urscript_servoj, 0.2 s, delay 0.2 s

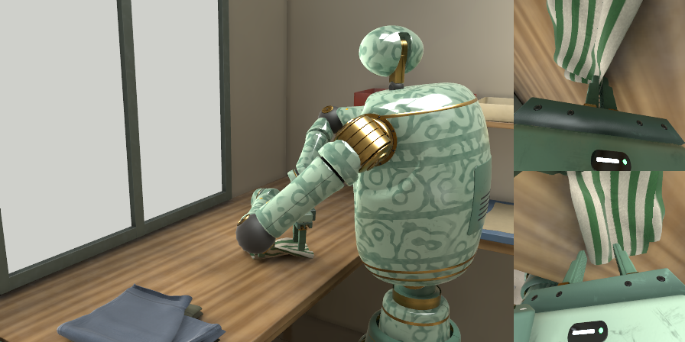R joints 95 11 -121 107 93 -79 82, 382 -41 51, 7 -7 -100, 69 -72 10, 49. L joints 51 29 -73 105 61 -79 -43, 466 45 31, 30 -32 -90, -63 65 -43, 4. Torso joints 283. Base. Camera -359 1367 685, 52 -82 -25, -85 -53 -1
servoj([1.6570, 0.1917, -2.1066, 1.8724, 1.6318, -1.3701, 1.4244]) # right
rq_move(141) # right
servoj([0.8962, 0.5127, -1.2700, 1.8240, 1.0577, -1.3816, -0.7580]) # left
rq_move(246) # left
set_torso([0.283])
set_base([0.000, 0.000, 0.0000])

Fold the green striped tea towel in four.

servoj([1.6494, 0.1924, -2.1093, 1.8669, 1.6227, -1.3662, 1.4219]) # right
servoj([0.8956, 0.5132, -1.2699, 1.8240, 1.0562, -1.3796, -0.7594]) # left
rq_move(255) # left
set_base([0.000, 0.000, 0.0003])
